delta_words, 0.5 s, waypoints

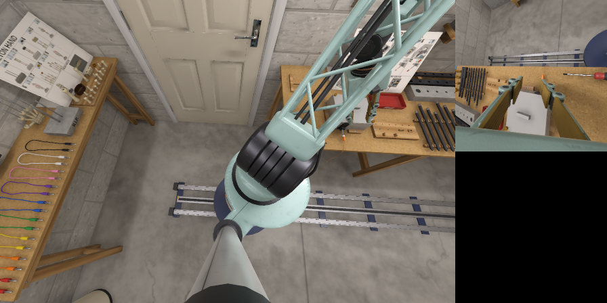R 596 635 410, 45 85 -29, -87 49 8, 50. Base. Head -45 69. Camera 1628, 0 93 36, 100 0 0

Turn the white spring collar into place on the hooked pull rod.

R up 8 away 3 tipaway 0 B500500500
